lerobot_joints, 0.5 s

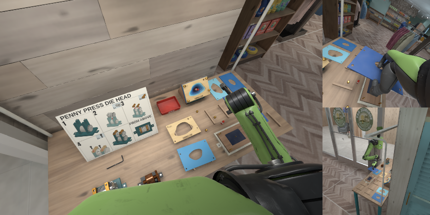R joints -4 40 125 -110 90, 398 -405 241, 14 -3 -99, 16 -99 5, 25, tips 15 20 107, 16 75 108, 6 45 63, -10 43 56. Torso joints 916. Base. Head -8 58. Camera 118 -10 797, 53 -7 -85, -14 -99 0
{"j1.pos": -3.6, "j2.pos": 39.7, "j3.pos": 125.0, "j4.pos": -110.1, "j5.pos": 89.7, "grip.pos": 26, "thumb_x.pos": 15.4, "thumb_y.pos": 19.6, "thumb_z.pos": 106.8, "index_x.pos": 16.3, "index_y.pos": 74.6, "index_z.pos": 107.9, "middle_x.pos": 6.3, "middle_y.pos": 44.7, "middle_z.pos": 63.5, "ring_x.pos": -10.0, "ring_y.pos": 43.3, "ring_z.pos": 56.1, "t1.pos": 915.9, "forward.pos": 0.0, "left.pos": 0.0, "turn_left.pos": 0.0, "pan.pos": -8.1, "tilt.pos": 57.9}

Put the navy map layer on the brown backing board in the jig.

{"j1.pos": -1.7, "j2.pos": 38.3, "j3.pos": 116.1, "j4.pos": -111.2, "j5.pos": 98.1, "grip.pos": 10, "thumb_x.pos": 15.8, "thumb_y.pos": 28.6, "thumb_z.pos": 104.7, "index_x.pos": 17.6, "index_y.pos": 66.6, "index_z.pos": 105.6, "middle_x.pos": 6.3, "middle_y.pos": 44.7, "middle_z.pos": 63.4, "ring_x.pos": -10.0, "ring_y.pos": 43.3, "ring_z.pos": 56.0, "t1.pos": 915.8, "forward.pos": 0.0, "left.pos": 0.0, "turn_left.pos": 0.0, "pan.pos": -8.1, "tilt.pos": 57.9}
